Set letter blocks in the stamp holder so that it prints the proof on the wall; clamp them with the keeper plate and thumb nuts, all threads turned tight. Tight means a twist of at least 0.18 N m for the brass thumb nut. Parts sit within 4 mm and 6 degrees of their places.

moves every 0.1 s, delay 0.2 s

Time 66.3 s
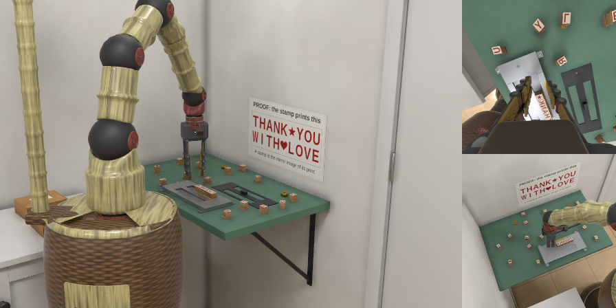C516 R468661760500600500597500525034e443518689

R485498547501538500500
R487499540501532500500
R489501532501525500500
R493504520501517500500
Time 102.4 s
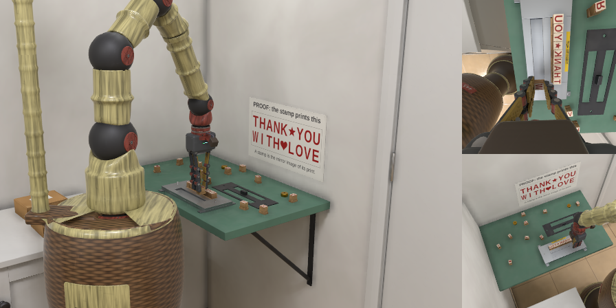C516 R475662720500600500581500559021e444509668

R499509498
R499507499
R499504499
R499503499
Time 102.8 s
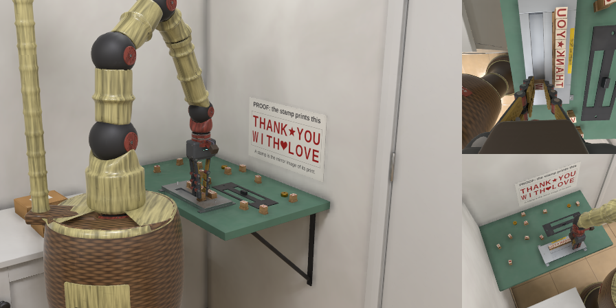C516 R475668720499600500581501559021e446512671

hold
hold
R499499499500500500513
hold
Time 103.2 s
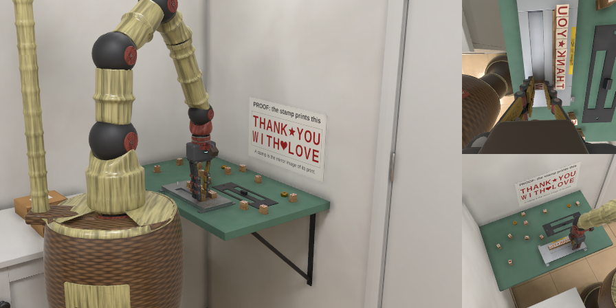C516 R475670720500600500581500559021e447513672

hold
hold
hold
hold
hold
